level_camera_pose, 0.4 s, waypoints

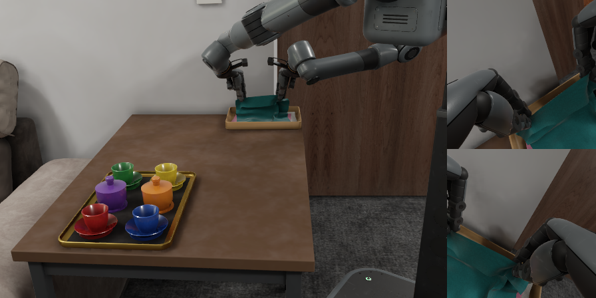R 177 493 1661, -21 96 15, 7 -14 99, 0, tips 16 40 124, 24 51 125, 6 49 125, -14 43 57. L 43 495 1677, 24 97 9, -20 14 -97, 0, tips 17 -38 124, 24 -50 125, 6 -48 125, -14 -43 56. Base. Camera 584, -2 38 92, 100 4 0
R544623665479596515507486599000t500500500i500500500m500500500r500500500 L511624669524597509480514403000t500500500i500500500m500500500r500500500 B500500500

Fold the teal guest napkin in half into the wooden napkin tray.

R545623667479596515506486599000t503526489i499485493m500488493 L511623671525596511481516403000t504473488i499515493m500512493r500501501
